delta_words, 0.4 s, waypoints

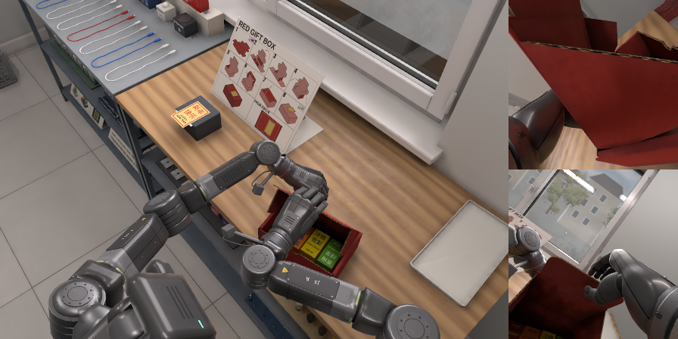R 117 849 575, 45 65 62, 38 -76 52, 23, tips 16 29 124, 21 66 125, 4 68 125, -12 68 121, -27 70 109. L 169 1038 705, 34 94 -1, -84 31 45, 0, tips 14 -43 123, 21 -52 126, 4 -50 125, -12 -51 122, -28 -53 109. Base. Camera 1115, -1 78 63, 100 1 0

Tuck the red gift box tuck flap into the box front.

R right 0 tipaway 0 close 9t500504500i500497500m500497500r500497500l500497500 L down 1 tipaway 0t502485495i499510496m500504499r500500500l500499500 B500500500
